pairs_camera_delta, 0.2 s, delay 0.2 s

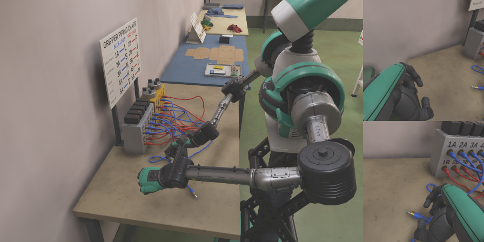R -36 186 1167, -31 94 14, -77 -34 54, 13, tips 17 28 106, 18 67 108, 6 43 74, -10 41 66, -21 39 60. L -81 200 890, 10 48 87, 98 11 -17, 13, tips 18 -28 106, 17 -67 108, 6 -43 74, -10 -40 66, -22 -39 60. Base. Camera 818, 0 -85 -53

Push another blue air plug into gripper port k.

R: position x=+0 y=+11 z=+6 rotation rx=+0.0 ry=-0.1 rz=+0.1 grip=-1 thumb thumb_x=+0 thumb_y=+0 thumb_z=+0 middle middle_x=+0 middle_y=+0 middle_z=-1 ring ring_x=+0 ring_y=+0 ring_z=+0 little little_x=+0 little_y=+0 little_z=+0 | L: position x=+0 y=+0 z=+0 grip=+1 thumb thumb_x=+0 thumb_y=+0 thumb_z=+0 index index_x=+0 index_y=+0 index_z=+0 middle middle_x=+0 middle_y=+0 middle_z=+0 ring ring_x=+0 ring_y=+0 ring_z=+0 little little_x=+0 little_y=+0 little_z=+0 | base forward=+0 left=+0 turn_left=+0.0
